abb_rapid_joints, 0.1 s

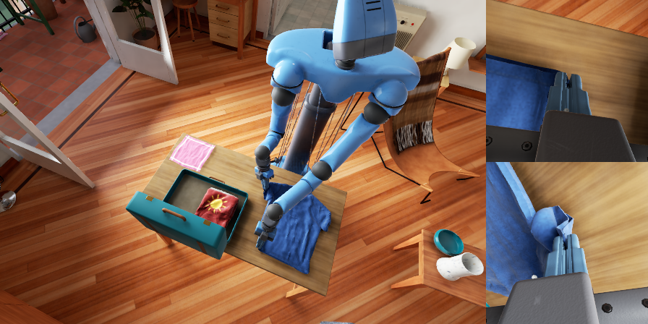R joints 11 -16 142 18 -108 30, 362 -203 75, 32 24 -91, -48 -79 -38, 3. L joints -37 45 48 -12 -65 31, 669 -176 38, 48 -14 -86, -15 -99 7, 4. Torso joints 599. Base. Camera 998 -238 1310, -52 -8 -85, -22 97 4
T_ROB_R: MoveAbsJ [11.2,-16.2,141.8,18.5,-108.3,30.2], vmax, fine, tool0;
T_ROB_R: g_MoveTo 3.2;
T_ROB_L: MoveAbsJ [-36.9,44.8,48.2,-11.5,-64.9,31.5], vmax, fine, tool0;
T_ROB_L: g_MoveTo 4.0;
Set_torso [598.7];
Set_base [0.0,0.0,0.0];

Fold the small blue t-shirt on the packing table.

T_ROB_R: MoveAbsJ [10.7,-15.4,143.2,23.8,-108.9,28.8], vmax, fine, tool0;
T_ROB_R: g_MoveTo 0.1;
T_ROB_L: MoveAbsJ [-35.3,43.9,51.2,-7.5,-66.6,28.2], vmax, fine, tool0;
T_ROB_L: g_MoveTo 6.0;
Set_base [0.2,-0.1,0.0];
